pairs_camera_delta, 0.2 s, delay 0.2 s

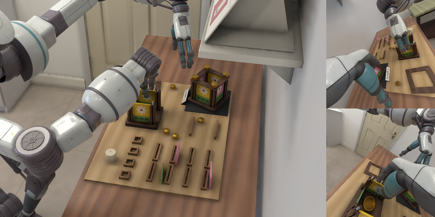R -62 -67 1700, -2 74 67, 19 -66 73, 10, tips 21 43 153, 34 74 155, 9 73 154. L 69 -216 1793, -1 79 61, -28 -59 76, 119, tips 21 14 152, 30 -130 154, 6 -130 154. Base. Camera 1114, 0 -78 -62

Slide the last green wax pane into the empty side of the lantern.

R: position x=+0 y=-8 z=-6 grip=+3 thumb thumb_x=+0 thumb_y=-2 thumb_z=+0 index index_x=+0 index_y=+1 index_z=+0 middle middle_x=+0 middle_y=+1 middle_z=+0 | L: position x=+0 y=+0 z=+0 | base forward=+0 left=+0 turn_left=+0.0
